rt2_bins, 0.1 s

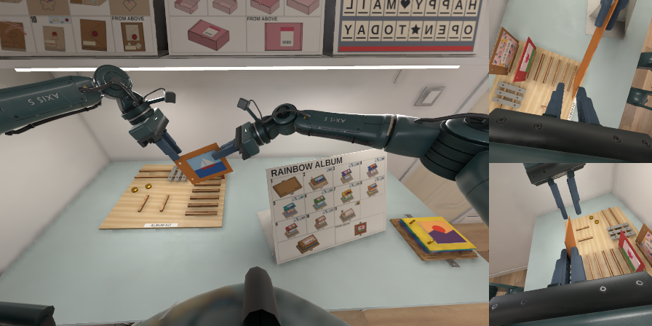R 486 109 283, -10 87 -48, 99 8 -6, 4. L 490 234 278, 7 -39 -92, -98 -20 1, 22. Base. Head 4 39. Camera 115 6 557, 78 5 -63, 7 -100 0

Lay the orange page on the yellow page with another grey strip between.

0 121 114 138 128 140 125 255 131 138 120 128 128 143 205 128 128 128 128 128
